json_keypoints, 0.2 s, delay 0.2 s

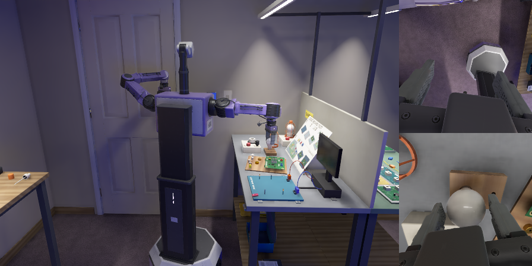R 423 -512 86, 0 -1 -100, -86 -51 0, 69. L 471 350 324, 0 0 -100, 0 -100 0, 94. Base. Camera -1538 -665 731, 90 32 -29, 33 -94 -1
{"right": {"points": [422.2, -511.3, 205.7, 461.0, -489.1, 85.7, 384.4, -534.7, 85.6]}, "left": {"points": [471.3, 349.6, 443.7, 471.4, 292.6, 323.6, 471.4, 406.6, 323.7]}, "base": [0.0, 0.0, 0.000]}

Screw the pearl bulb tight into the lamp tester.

{"right": {"points": [422.0, -511.3, 191.5, 461.1, -489.1, 71.7, 384.5, -534.8, 71.4]}, "left": {"points": [471.3, 349.8, 443.6, 471.3, 292.8, 323.6, 471.4, 406.8, 323.6]}, "base": [-0.1, 0.0, 0.000]}
